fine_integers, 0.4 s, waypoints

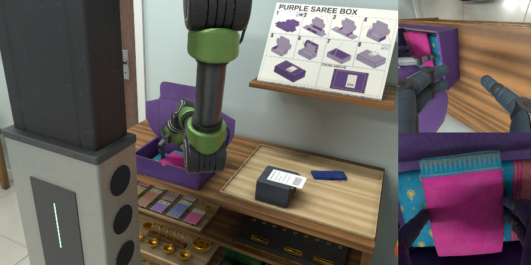R 462 93 46, 18 0 -98, 1 -100 0, 101, tips 0 -58 145, 12 60 147, -12 60 146. L 417 333 140, 16 -50 -85, 9 87 -49, 45, tips 0 32 146, 12 -30 147, -12 -31 147. Base. Camera -617 -543 715, 82 41 -41, 46 -89 3
46186,9285,4591,31264,133,2768,10081,0,-5774,14533,1151,6004,14656,-1151,6031,14589,41657,33339,13954,692,28578,-7601,4516,0,3167,14560,1151,-3034,14666,-1152,-3083,14680,0,0,0

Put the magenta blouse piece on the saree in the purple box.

46190,9317,4455,31266,135,2767,11542,0,-6637,14534,1151,6588,14656,-1151,6561,14587,41694,33314,13952,696,28579,-7583,4499,0,3174,14555,1152,-3085,14715,-1151,-3093,14674,-15,53,2
